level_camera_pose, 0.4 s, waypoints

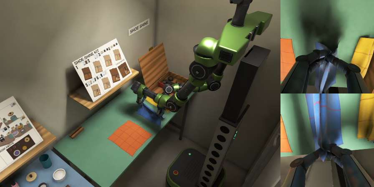R 171 1320 1264, -1 100 1, 62 0 79, 0, tips 0 -14 142, 12 -4 144, -12 -1 142. L 17 1306 1380, -3 100 2, 62 0 78, 0, tips 0 6 141, 12 -7 144, -12 -6 144. Base. Camera 2240, 0 66 75, 100 0 0
R543830566499600501562500579000t500500500i500500500m500500500 L504827595497600502562500578000t500500500i500500500m500500500 B500500500

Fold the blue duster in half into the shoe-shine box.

R544824565496600503562500579000t500518492i500484491m500492496 L505823595495600504562500578000t500484491i500514493m500513493
